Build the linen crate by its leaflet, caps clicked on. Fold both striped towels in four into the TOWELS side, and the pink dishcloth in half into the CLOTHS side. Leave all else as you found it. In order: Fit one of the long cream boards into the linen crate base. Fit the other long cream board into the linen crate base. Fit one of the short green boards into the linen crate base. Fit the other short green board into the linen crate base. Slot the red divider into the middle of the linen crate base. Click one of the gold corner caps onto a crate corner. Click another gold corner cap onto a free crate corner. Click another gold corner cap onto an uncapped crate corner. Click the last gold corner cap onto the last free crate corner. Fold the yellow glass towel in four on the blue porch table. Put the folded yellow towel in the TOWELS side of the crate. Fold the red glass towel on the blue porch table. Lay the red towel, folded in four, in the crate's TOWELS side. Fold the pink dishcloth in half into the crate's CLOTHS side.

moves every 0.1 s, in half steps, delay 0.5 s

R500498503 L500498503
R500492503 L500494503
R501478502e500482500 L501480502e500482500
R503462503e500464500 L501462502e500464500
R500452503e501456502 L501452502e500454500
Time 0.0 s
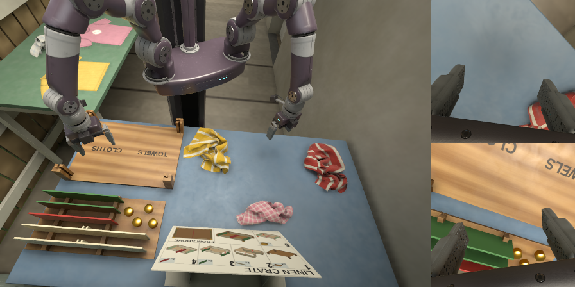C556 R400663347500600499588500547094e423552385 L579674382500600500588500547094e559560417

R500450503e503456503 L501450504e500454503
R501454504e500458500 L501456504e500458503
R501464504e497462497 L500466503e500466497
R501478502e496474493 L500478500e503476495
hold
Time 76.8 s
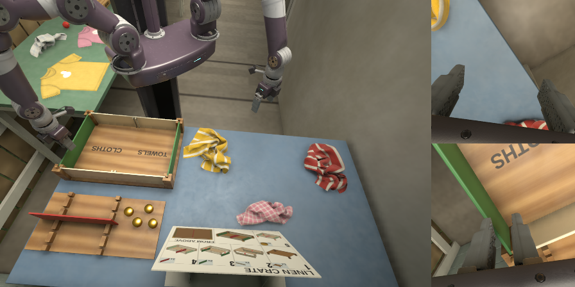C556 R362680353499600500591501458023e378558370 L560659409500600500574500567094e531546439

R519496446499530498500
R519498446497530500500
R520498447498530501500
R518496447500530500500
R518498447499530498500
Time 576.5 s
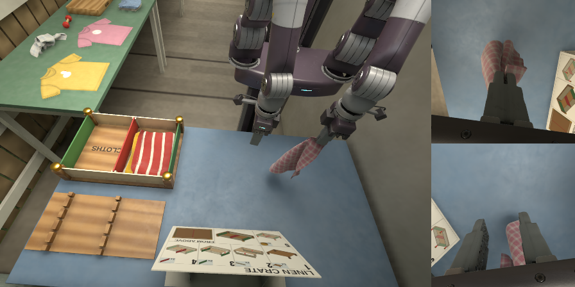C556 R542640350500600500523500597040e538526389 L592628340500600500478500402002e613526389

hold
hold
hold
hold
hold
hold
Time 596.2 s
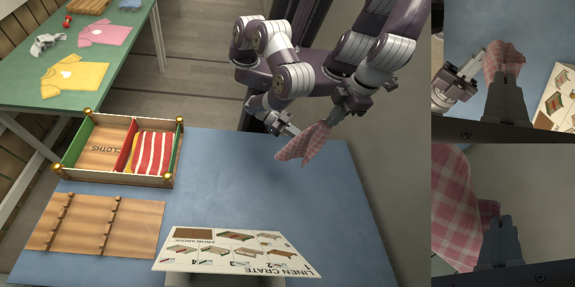C556 R593651359580512442560483578002e556586360 L596615350500600500498500400002e619519402

hold
hold
hold
hold
hold
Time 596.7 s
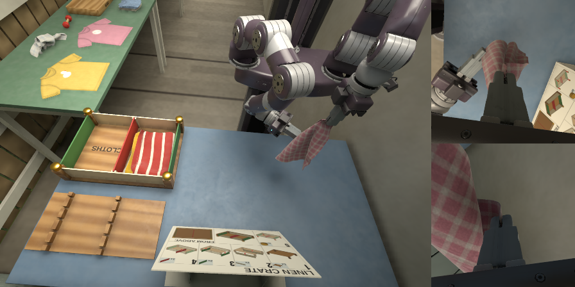C556 R593651359580512442560483578002e556586360 L596615350500600500498500400002e619519402

hold
hold
hold
hold
hold
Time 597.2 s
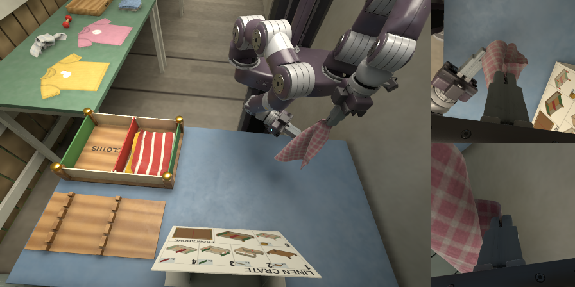C556 R593651359580512442560483578002e556586360 L596615350500600500498500400002e619519402

hold
hold
hold
hold
hold
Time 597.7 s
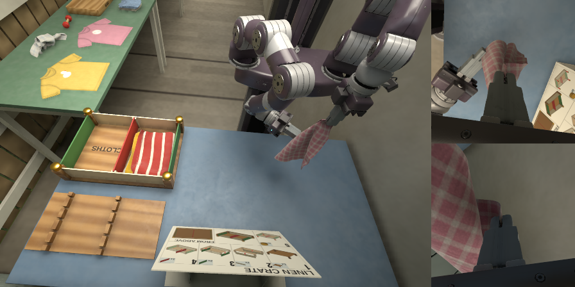C556 R593651359580512442560483578002e556586360 L596615350500600500498500400002e619519402

hold
hold
R498498501502500506500 L500500500
R494500500503500513500 L500500497500502500500
R492500499503500519500 L500500497500504500500
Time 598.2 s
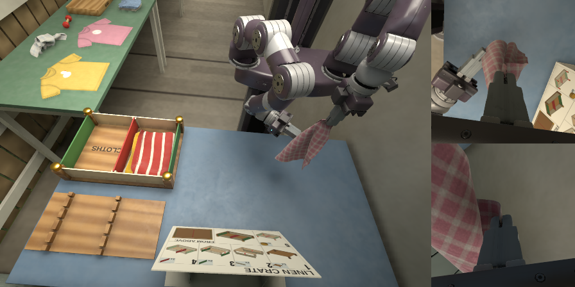C556 R593651359580512442560483578002e556586360 L596615350500600500498500400002e619519402

R490498498503498524500 L500502494500506500500
R490498498504498526500 L500504494500508500500
R490498498504498526500e496436522 L500502494498506501500e499500496
R490496498502498527500e498436528 L502502496497506500500
R490496498501498526500e498438525 L502502496499506498500
R490496498503498524500e498442531 L500502494500506500500e499502496
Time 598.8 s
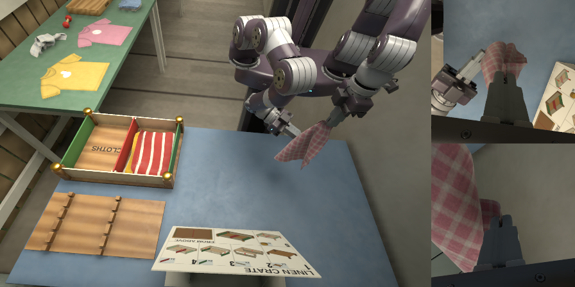C556 R592651359578523442561488578002e554578361 L596616348500600500496500400002e618520401

R489494499503498524500e499442533 L502502493500508500500
R489494499501498523500e501446534 L502502496500508500500e498498494
R489494499501498523500e499450535 L500504497500506500500e498500491
R487494498503498521500e500452537 L499502496500506500500e498502491
R489492499503500521500e501454534 L500502494500506500500e498504491
